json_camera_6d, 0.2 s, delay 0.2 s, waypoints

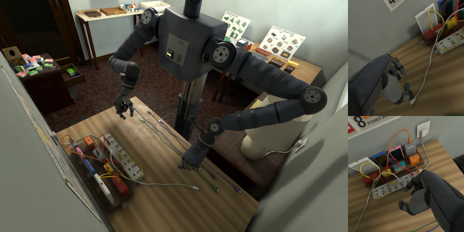R -230 -1 815, 34 92 19, -94 31 15, 13, tips 15 26 124, 15 66 125, 6 43 74, -10 40 66, -21 39 59. L 53 212 738, -17 65 74, 64 -50 58, 12, tips 17 -26 105, 18 -63 106, 6 -44 73, -10 -40 65, -21 -39 58. Base. Camera 856, 12 -68 -72
{"right": {"position": [-0.230, -0.001, 0.815], "rotation": [-0.084, 0.229, -0.970, -0.938, 0.311, 0.154], "gripper": 0.013, "thumb": [0.015, 0.026, 0.124], "index": [0.015, 0.066, 0.125], "middle": [0.006, 0.043, 0.074], "ring": [-0.010, 0.040, 0.066], "little": [-0.021, 0.039, 0.059]}, "left": {"position": [0.053, 0.212, 0.738], "rotation": [-0.747, -0.574, 0.335, 0.644, -0.499, 0.580], "gripper": 0.012, "thumb": [0.017, -0.026, 0.105], "index": [0.018, -0.063, 0.106], "middle": [0.006, -0.044, 0.073], "ring": [-0.010, -0.040, 0.065], "little": [-0.021, -0.039, 0.058]}, "base": [0.000, 0.000, 0.000]}

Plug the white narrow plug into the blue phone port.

{"right": {"position": [-0.200, 0.000, 0.799], "rotation": [-0.161, 0.267, -0.950, -0.883, 0.392, 0.259], "gripper": 0.014, "thumb": [0.015, 0.026, 0.125], "index": [0.015, 0.067, 0.126], "middle": [0.006, 0.044, 0.073], "ring": [-0.010, 0.040, 0.066], "little": [-0.021, 0.039, 0.059]}, "left": {"position": [0.095, 0.242, 0.748], "rotation": [-0.736, -0.599, 0.316, 0.650, -0.493, 0.579], "gripper": 0.011, "thumb": [0.017, -0.028, 0.106], "index": [0.018, -0.064, 0.108], "middle": [0.006, -0.044, 0.075], "ring": [-0.010, -0.040, 0.066], "little": [-0.021, -0.039, 0.060]}, "base": [0.000, 0.000, 0.001]}
